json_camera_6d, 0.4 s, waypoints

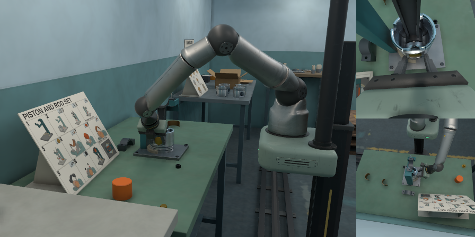R -84 92 1370, 16 60 78, 97 7 -25, 44. Camera 1269, 1 -97 -24
{"arm": {"position": [-0.084, 0.092, 1.370], "rotation": [0.202, -0.794, 0.573, 0.967, 0.068, -0.246], "gripper": 0.044}}

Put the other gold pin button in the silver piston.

{"arm": {"position": [-0.085, 0.097, 1.281], "rotation": [0.070, -0.612, 0.788, 0.975, -0.123, -0.183], "gripper": 0.044}}
